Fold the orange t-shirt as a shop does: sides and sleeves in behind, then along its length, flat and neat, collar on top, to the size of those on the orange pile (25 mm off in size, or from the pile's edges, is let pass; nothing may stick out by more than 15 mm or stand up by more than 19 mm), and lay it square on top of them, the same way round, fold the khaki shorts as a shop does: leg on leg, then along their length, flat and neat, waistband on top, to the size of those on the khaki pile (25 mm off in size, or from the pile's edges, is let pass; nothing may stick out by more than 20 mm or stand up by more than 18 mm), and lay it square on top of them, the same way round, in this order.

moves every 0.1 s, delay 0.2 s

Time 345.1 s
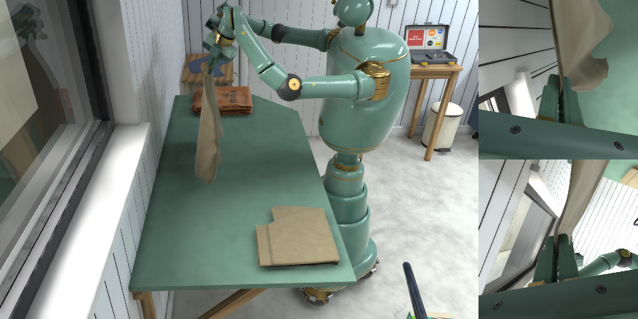C533 R470628671475536410582558500004e548638737 L472632587460590517583543466003e542631554

hold
hold
hold
hold
hold
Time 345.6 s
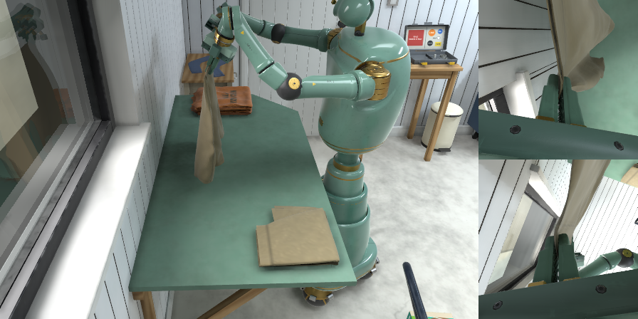C533 R470628671475535410582557499004e548638737 L472632587461591517583542465003e542630555

hold
hold
hold
hold
hold
hold
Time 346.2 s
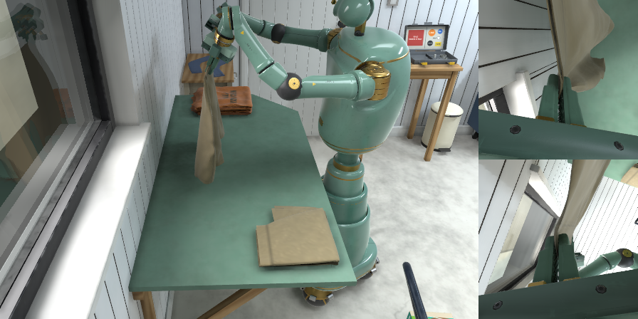C533 R470628671475535410582557499004e548638737 L472632587461591517583542465003e542630555

hold
hold
hold
hold
hold
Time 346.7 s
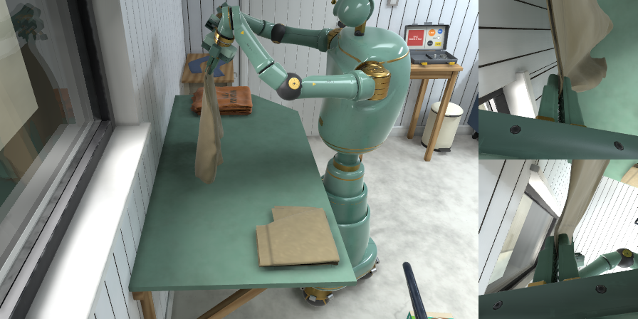C533 R470628671475535410582557499004e548638737 L472632587461591517584542465003e542630555

hold
R502505502501500501500 L501504498
R502511502 L502510498
R502515503502499501500 L503515497
R503517503502499502500 L503517497
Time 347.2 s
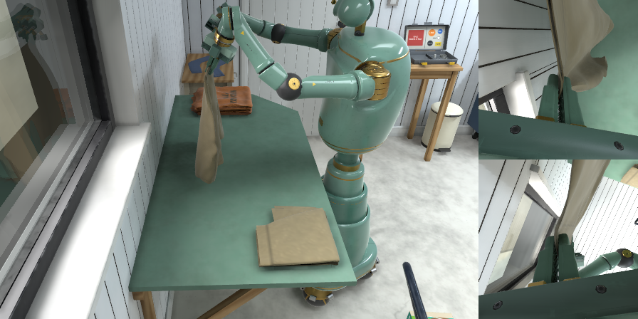C533 R470629671475536410582558500004e548638737 L472633587461590517583543465003e542631554

R504518502 L503518498499500500500
R505518503501500502500 L505518498
R508517503502499503500 L508517498500499500500
R511517503503499503500 L511517498500498501500
R516516503503499503500 L516516498500498501500
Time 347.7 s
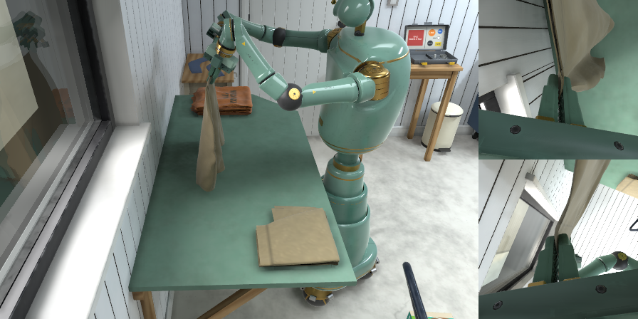C533 R471639671475537411580560502004e550644739 L473642587461590516583543465003e543639551

R521516503503499503500 L520516498500498501500
R523517503503498503500 L523517499501498501500
R524517503503498503500 L525518499501497501500e511520483
R526518503504499504500 L526519498500497501500
R528519504504499505500 L527519499500496501500
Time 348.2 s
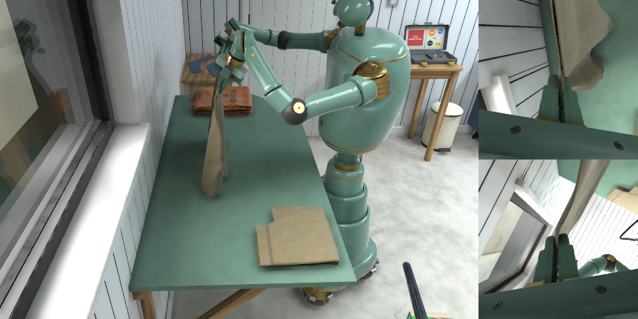C533 R479647671475539412577563506004e557649746 L481651587458589515583545468003e547649543

R530520504504498506500 L529520499500495501500
R531521503505498506500 L530521499501495502500
R531521503505498505500 L531522499501496502500e517517484
R530521503505498505500 L531522499500496501500e517517485
R530522503504498505500 L530523499500496501500
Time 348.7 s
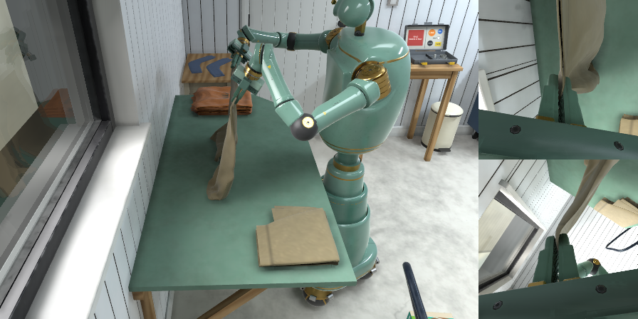C533 R495659672473543414570570513004e569653756 L496662587453587513584549476003e555658533

R531523503504498505500 L529524499500496501500
R531524503504498505500 L530525499500496500500
R530525503504499504500 L531526500500496500500
R529524503504499504500 L529525500500496501500e518516492
R527522502504498504500 L525523499500496501500e517516494
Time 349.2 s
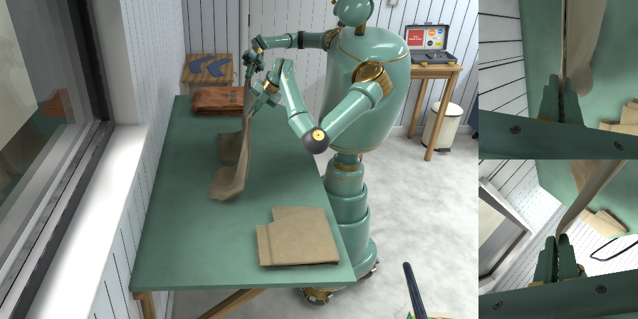C533 R509670673472546416564574520004e583653763 L511674588450586511584551481003e564666526

R522519502504498504500 L521519499500496501500e514512495
R516515502503498504500 L516514499500497500500e510508496
R509508502502499503500 L509507499500498500500
hold
hold
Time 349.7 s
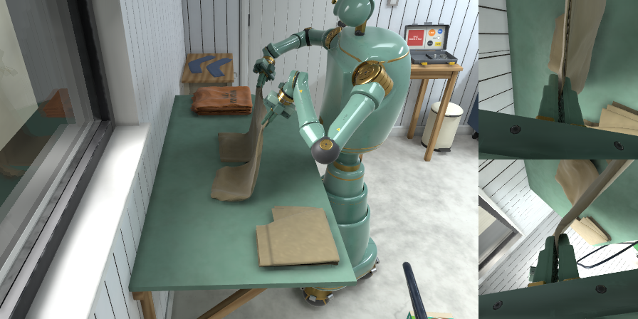C533 R523683673471549418557578526004e592650767 L525686588448585507584553487003e572673523

hold
hold
L501500499
hold
hold
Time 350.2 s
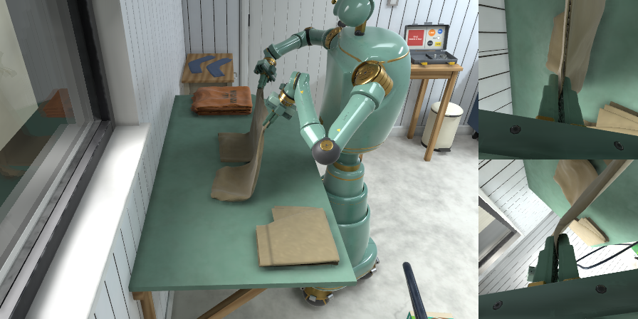C533 R523683673470549418556578527004e592650767 L525687588448585507584553488003e572674523

hold
hold
hold
hold
hold
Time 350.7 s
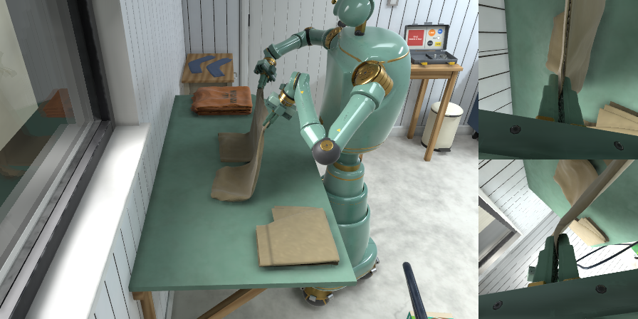C533 R523683673470550418556578527004e592650767 L525687588448585507584553488003e572674523

hold
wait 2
R499499502 L499499499
R498499502 L498499499 B498500500
R497499502 L498500499 B497500500
R497499502 L498499498 B496500500
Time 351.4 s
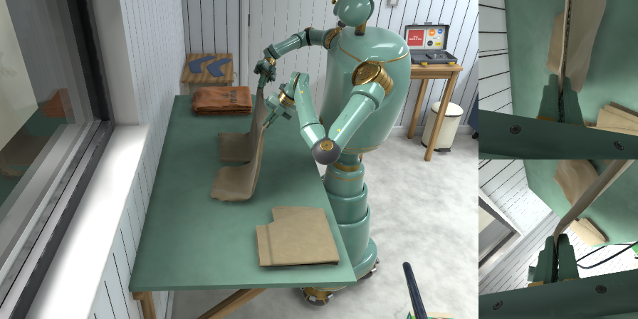C533 R523683673470550418556578527004e592650767 L525687588448585507584553488003e572674523

R496499501 L496499498 B495500500
R494499501 L494499499 B494500500
R493499502 L493499499 B493500500
R492499502 L492499498 B492500500
R492499501 L492499498 B491500500
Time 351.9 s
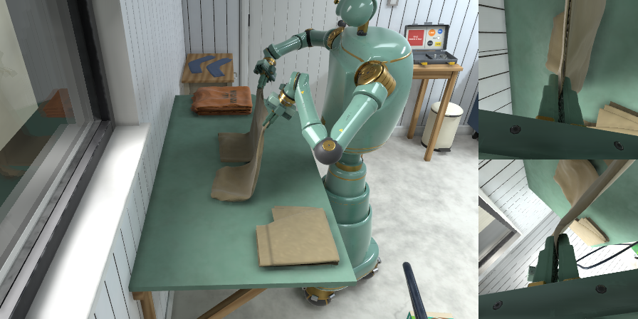C533 R523683673470549418556578527004e593652767 L525687588448585507584553488003e574674524

R491499501 L491499498 B490500500
R489499501 L490499499 B489500500
R488499502 L488499499 B488500500
R488499501 L487498498 B488500500
R487499501 L487498498 B487500500
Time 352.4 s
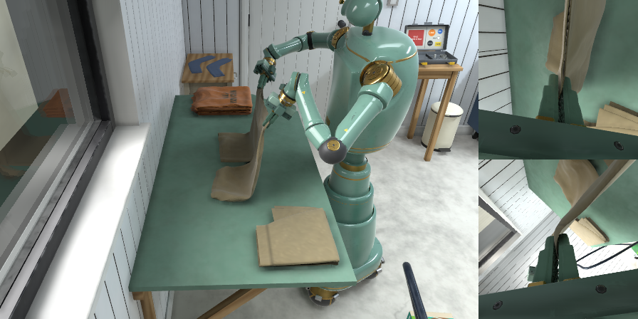C533 R523683673471549418557578527004e595654765 L525687588448585507584553488003e578675526

R486500501 L487499498 B486500500
R486499501 L487499498e497505507 B486500500
R485499502501500501500 L486498498 B485500500
R484499502 L484499499 B484500500
R484499501 L484498499 B484500500
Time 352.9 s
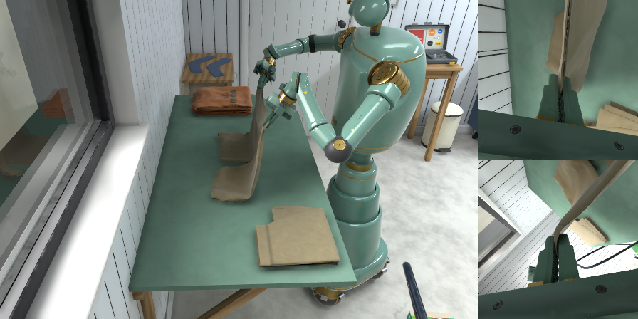C533 R523683673471549418556578527004e597658762 L525687588448585507584553488003e584676529

R484499501 L485498498500499501500 B484500500
R484499501 L484499498 B484500500
R483499501 L483499498 B483500500
R483500501 L483499498 B483500500
R484499501e487499492 L484498498 B483500500
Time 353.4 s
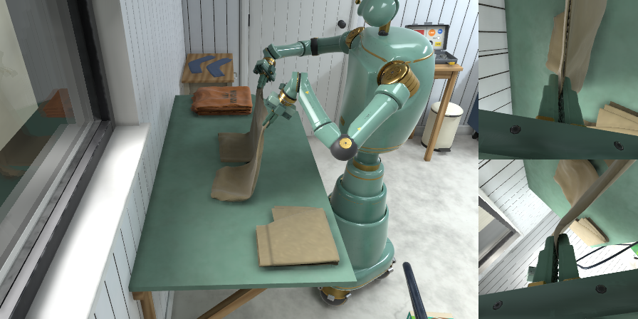C533 R523683673471549418556578527004e599661758 L525687588448585507584553488003e589676533

R483499501 L483499498 B483500500
R483499501 L483499498 B483501500
R483499501 L484498498 B483501500
R483499500 L484498497 B483500500
R484499501 L484499498 B483500500
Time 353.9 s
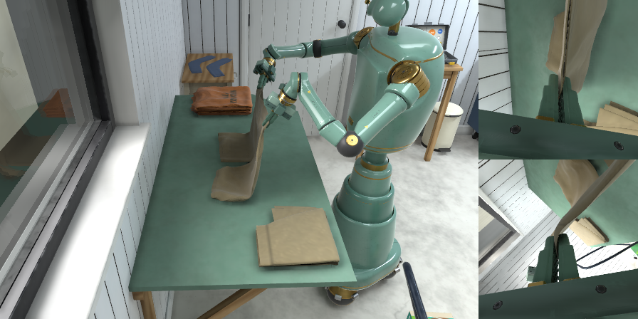C533 R523684673471549418556578527004e602662753 L525687588448585507584553488003e595675537

R484499502 L484499499e495500509 B484500500
R485499501501500500500 L485498498 B485500500
R485500501 L485499498 B485500500
R485500501 L485499498 B485500500
R486499501 L487498498 B486500500
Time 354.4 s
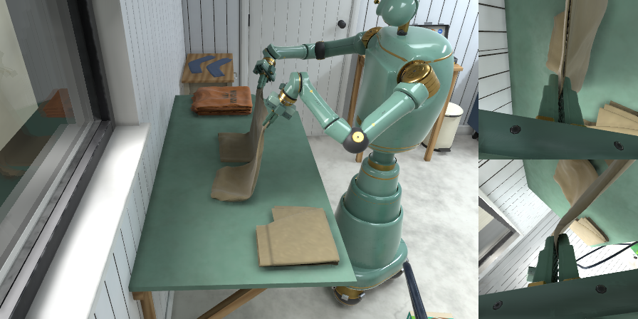C533 R523683673471550418556578527004e604662748 L525687588448585507584553488003e601674542

R487499501 L488498498 B487500500
R487499501 L487499498 B487500500
R488499501 L488499498 B488500500
R490499501 L490498498 B489500500
R490499501 L490498498 B490500500
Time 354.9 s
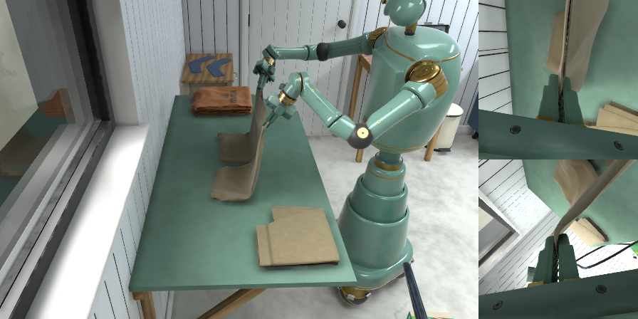C533 R523684673471550418557578527004e606662742 L525687588448585507584553488003e606672546

R491499502 L491499499 B490500500
R491499502 L492499499 B491500500
R493499501 L494499499 B493500500
R494499501 L494499498 B494500500
R494500501 L494499498 B494500500
